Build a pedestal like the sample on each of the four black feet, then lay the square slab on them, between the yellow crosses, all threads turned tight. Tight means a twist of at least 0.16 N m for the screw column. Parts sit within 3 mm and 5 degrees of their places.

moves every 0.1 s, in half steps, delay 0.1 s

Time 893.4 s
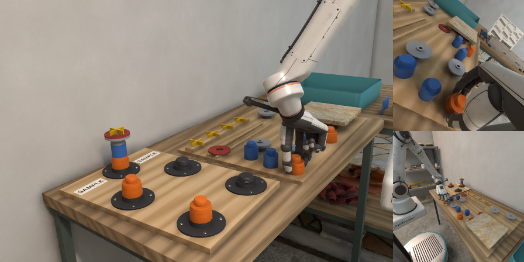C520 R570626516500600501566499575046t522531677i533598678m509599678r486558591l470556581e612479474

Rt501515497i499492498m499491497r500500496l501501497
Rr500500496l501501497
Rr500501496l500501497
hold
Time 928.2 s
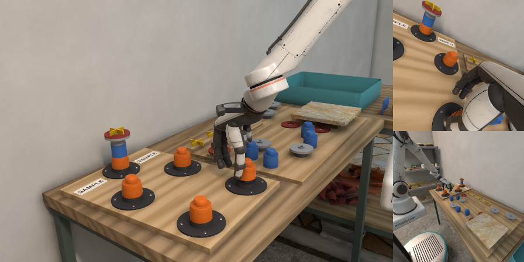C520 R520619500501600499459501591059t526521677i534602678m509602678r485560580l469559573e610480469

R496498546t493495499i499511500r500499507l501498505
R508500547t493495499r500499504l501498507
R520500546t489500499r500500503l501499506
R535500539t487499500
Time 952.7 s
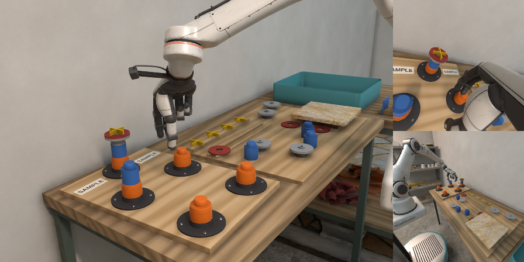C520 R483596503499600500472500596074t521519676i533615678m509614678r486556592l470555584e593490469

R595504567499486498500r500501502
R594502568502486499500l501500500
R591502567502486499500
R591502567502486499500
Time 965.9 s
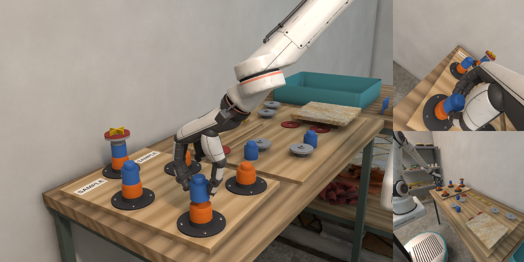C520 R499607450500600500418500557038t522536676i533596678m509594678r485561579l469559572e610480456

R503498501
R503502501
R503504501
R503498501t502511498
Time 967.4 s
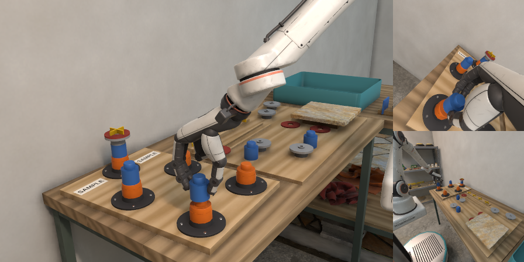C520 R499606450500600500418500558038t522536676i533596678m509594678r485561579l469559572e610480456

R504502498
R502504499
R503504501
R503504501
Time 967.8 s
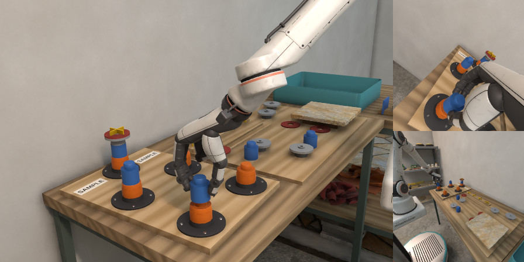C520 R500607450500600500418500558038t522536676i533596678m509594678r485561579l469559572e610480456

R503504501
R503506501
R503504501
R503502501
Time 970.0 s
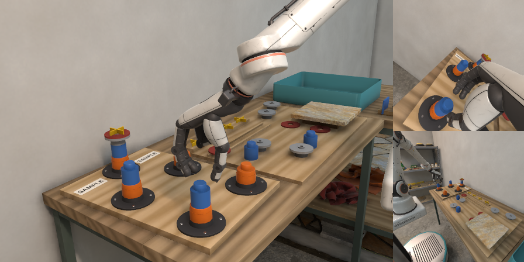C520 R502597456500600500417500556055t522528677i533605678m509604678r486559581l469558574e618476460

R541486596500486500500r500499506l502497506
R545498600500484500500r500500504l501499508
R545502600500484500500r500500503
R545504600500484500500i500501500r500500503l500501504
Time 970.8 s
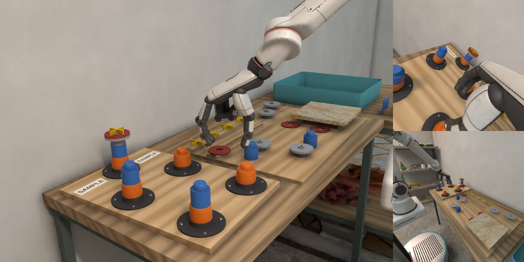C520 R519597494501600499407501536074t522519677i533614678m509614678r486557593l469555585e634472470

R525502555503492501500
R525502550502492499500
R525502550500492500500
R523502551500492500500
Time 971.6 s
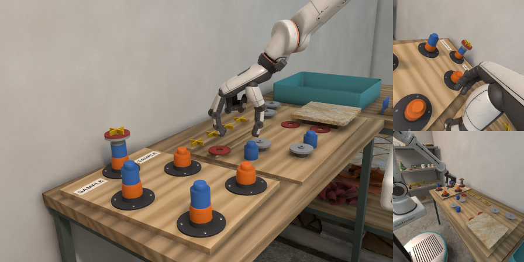C520 R530599517501600499403501524074t522519677i533614678m509614678r486557593l470555585e635472475

R535512574502488499500
R542520589502486499500
R540532590500484500500
R537544580502484499500
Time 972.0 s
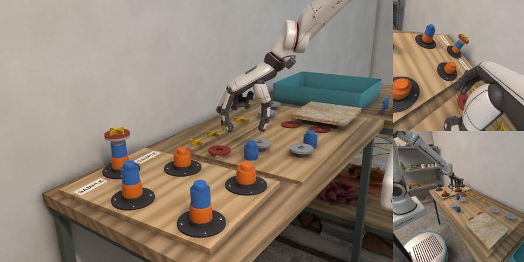C520 R537603535500600499401500513074t522519677i533614678m509614678r486557593l470555585e631474483

R525548555
R514546529
R507530510
hold
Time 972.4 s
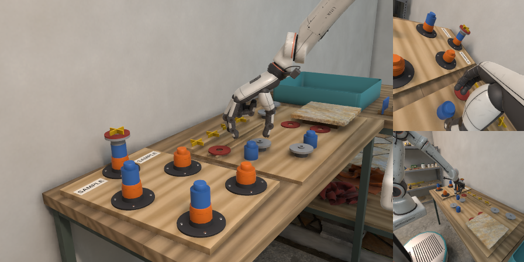C520 R541612543500600499400501510074t522519677i533614678m509614678r486557593l470555585e626477491

hold
hold
R502498499500498500500
hold
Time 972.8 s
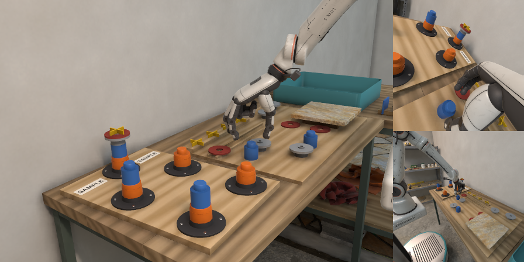C520 R541612543501600500400501509074t522519677i533614678m509614678r486557593l470555585e626477491

R502516499t500505500i500495500m500495500
R504554500
R506574499t500505500i500495500m500495500
R504560500501500502500t500504500i500495500m500495500
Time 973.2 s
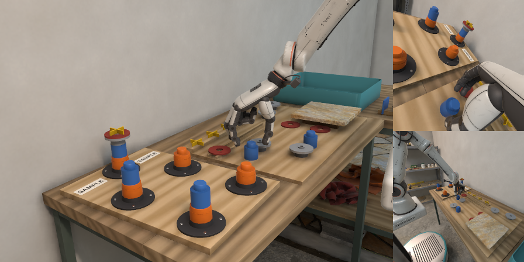C520 R541622543501600499400501509065t522523677i533609678m509609678r486557593l470555585e621480496

R503536501t500504500i500495500m500495500
Rt499504500i500495500m500495500
R502500499t499504500i500495500m500495500
Rt500504500i500495500m500495500
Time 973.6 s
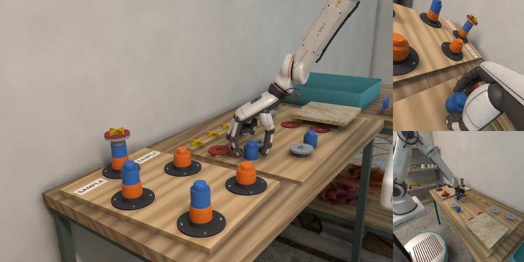C520 R541627543500600500400500509054t521527677i533603678m509603678r486557593l470555585e619482498

Rt500504500i500495500m500495500
Rt500505500i500495500m500495500
Rt500505500i500495500m500495500
Rt500505500i500495500m500495500
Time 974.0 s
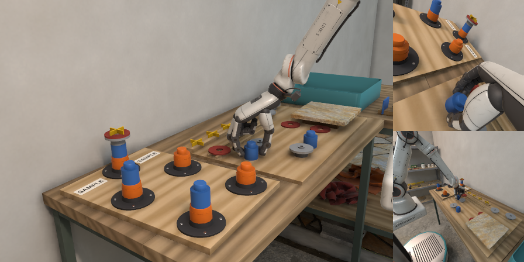C520 R541627543500600500400500509043t521533677i533597678m509597678r486557593l470555585e619482498

Rt500505500i500495500m500495500
Rt500502500i500499500m500499500
Rt500507498i500498499m500498499r500500499l500501498
Rt501511497i499497498m500497498r500500496l501500496
Rt501512497i499495499m500495498l501501496
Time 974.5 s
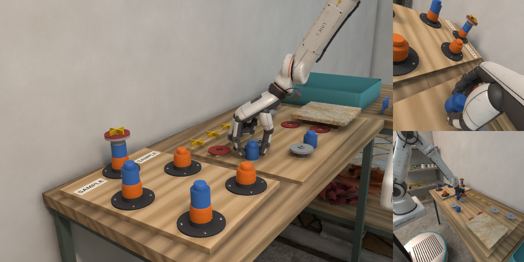C520 R541627543500600500400500509040t521534677i534595678m509595678r486557593l470556584e619482498

Ri499494499m500494498r500500496l501501496
Rr500500496l501501496
R501498497r500500496
Rr500501496l500501497
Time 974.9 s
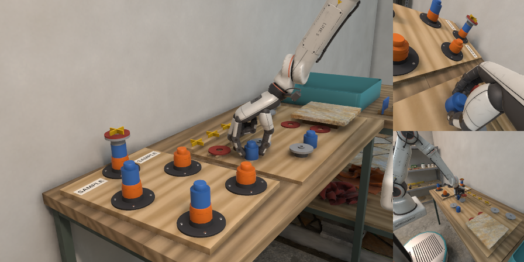C520 R541627543500600500400500509038t522535676i533595678m509595678r486557587l470557578e619482498

Rr500501496l500501497
hold
Rr499501496l500501497
R502496499
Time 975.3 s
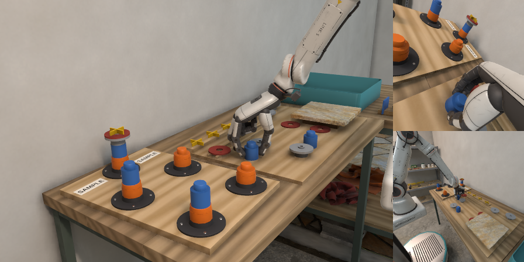C520 R541627543500600500400500509038t522535676i534595678m509595678r486558583l470558575e619482498

R502476499
R499454498r500502498l500501499
R483442493500506500500
R462442485500512500500
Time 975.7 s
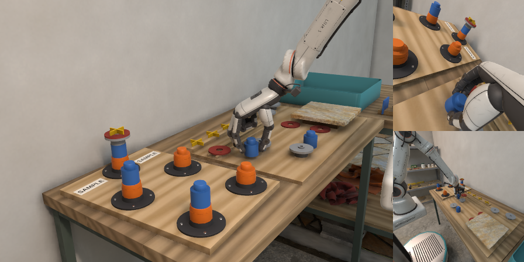C520 R541620543500600500400500509038t522535676i534595678m509595678r486559580l469559573e623479494

R446452482500518500500r499502499
R441464480500522500500
R445474478500524500500
R455478482500520500500
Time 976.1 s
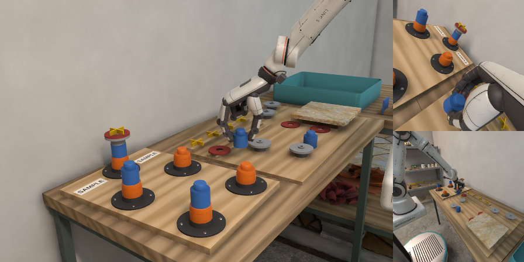C520 R529611539500600500403501524038t522535676i534596678m509593677r485561579l469560572e622477488

R464484486500516500500
R468486489499516503500
R467486487499516503500
R469488486501514502500
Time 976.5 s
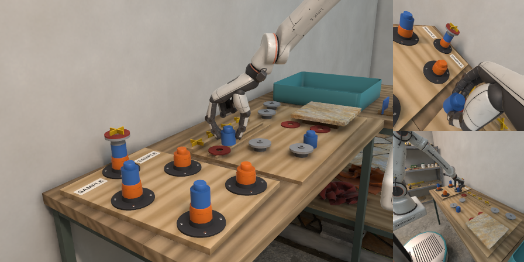C520 R521608536500600500407501536038t522535676i534596678m509593677r485561579l469560572e619478486

R470488488500512500500
R470490488500512500500
R472490489501514502500
R471488487501514502500
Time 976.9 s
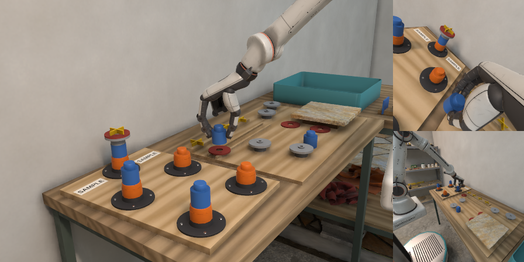C520 R514607534501600500411501545038t522535676i534596678m509593677r485561579l469560572e617479484

R472488489500512500500
R468490489500514500500
R459490485498518501500
R454488483501520502500
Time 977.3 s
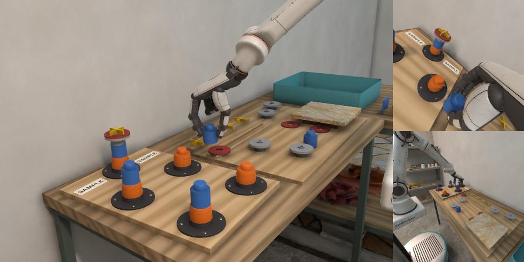C520 R506605531501600500416501555038t522535676i534596678m509593677r485561579l469560572e612480483

R446488482501522502500
R436492478500528500500
R430498476500528500500
R446512482501516502500
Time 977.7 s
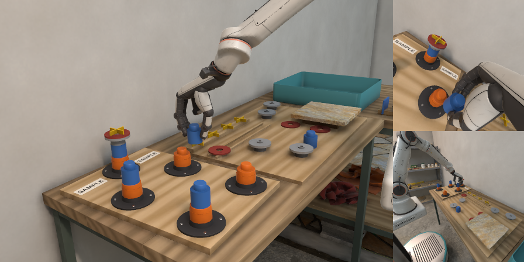C520 R493603527500600499428501570038t522535676i534596678m509593677r485561579l469560572e602485481

R470518488
R489512496
R499502498501500502500
hold
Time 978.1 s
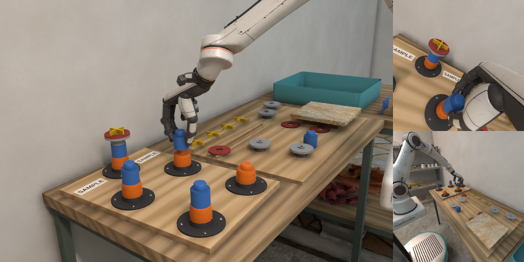C520 R486606525500600500431500573038t522535676i534596678m509593677r485561579l469560572e598488481

hold
hold
Ri499492498m500497499
R504498503
hold
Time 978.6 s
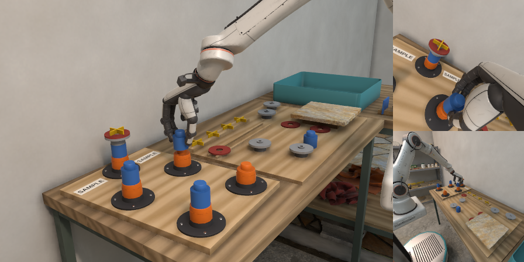C520 R486606525500600500431500573038t521535676i534595678m509593677r485561579l469560572e598488481

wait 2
R504500503
R504502507
R503504510
R502504508
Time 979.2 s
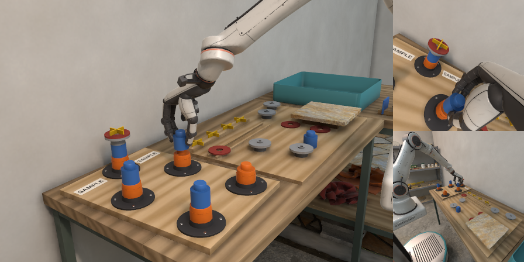C520 R487607526500600500431500573038t521535676i534595678m509593677r485561579l469560572e598488481

R502506504
R503506501
R503498501
hold
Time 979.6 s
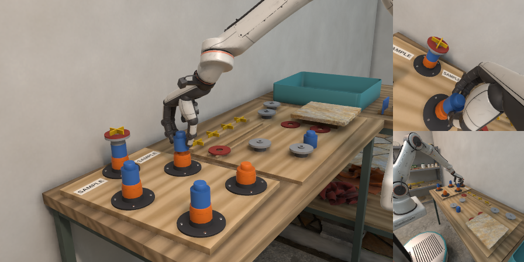C520 R487609527500600500431500573038t521535676i534595678m509593677r485561579l469560572e597489482

hold
hold
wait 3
R502494504
R502492504
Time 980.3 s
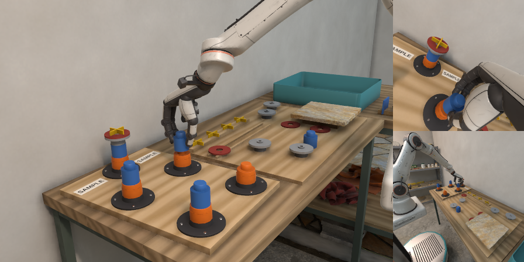C520 R487608527500600500431500573038t521535676i534595678m509593677r485561579l469560572e598488482

R503492501
hold
R502500499
R502502499
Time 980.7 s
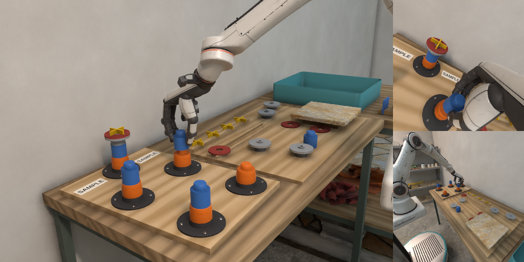C520 R487607527500600500432500573038t521535676i534595678m509593677r485561579l469560572e598488482

R502504499
R503506501
R503504501
R503496501
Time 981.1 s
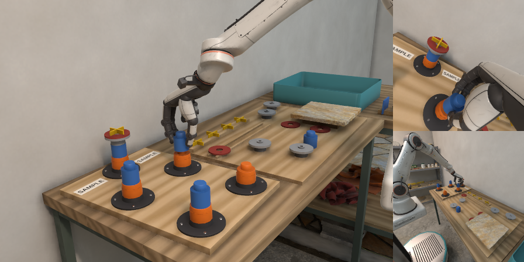C520 R487608527500600500431500573038t521535676i534595678m509593677r485561579l469560572e597489482

hold
hold
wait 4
R501494502
hold
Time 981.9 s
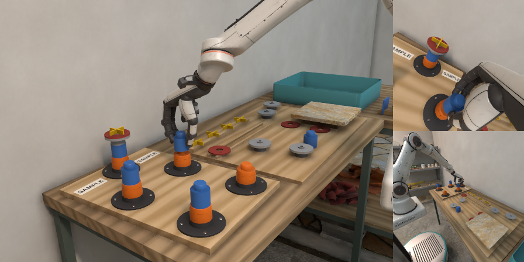C520 R487608527500600500431500573038t521535676i534595678m509593677r485561579l469560572e598488482

R503494501
hold
R502500499
R502502499
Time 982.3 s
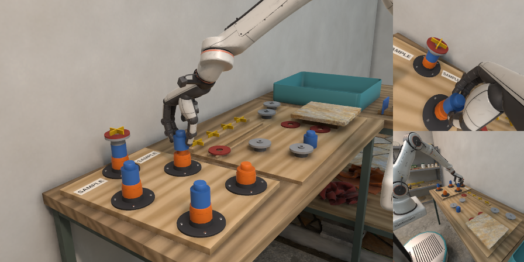C520 R486607527500600500432500573038t521535676i534595678m509593677r485561579l469560572e598488481

R503504501
R503504501
R503506501
R501504502
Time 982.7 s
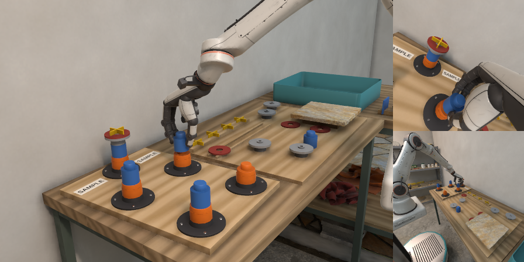C520 R487609527500600500432500573038t521535676i534595678m509593677r485561579l469560572e597489482

R501504502500500500500
R503504501t502511499m500498500
R503504501
R503504501
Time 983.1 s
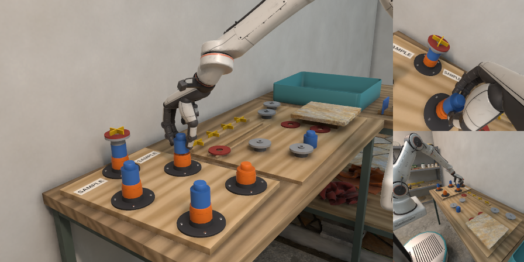C520 R487610527500600500432500573038t521534677i534595678m509593678r485561579l469560572e597489482

R501504502
R501504502
R503498501
hold
